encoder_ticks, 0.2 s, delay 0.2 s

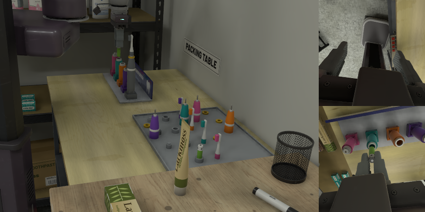R joints 13 38 27 84 1 30 54, 477 -284 166, 1 0 -100, -93 -38 -1, 12. L joints -17 5 12 125 0 37 17, 334 103 327, 0 0 -100, 0 -100 0, 94. Torso joints 873. Base. Camera -1050 -503 549, 92 3 -39, 5 -100 5
2195,2486,2353,3007,2055,2389,2666,12,1851,2106,2188,3476,2048,2470,2245,94,873,0,0,2048

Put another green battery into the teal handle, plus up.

2197,2495,2355,3003,2055,2382,2665,0,1851,2107,2188,3475,2048,2470,2245,94,873,0,0,2048
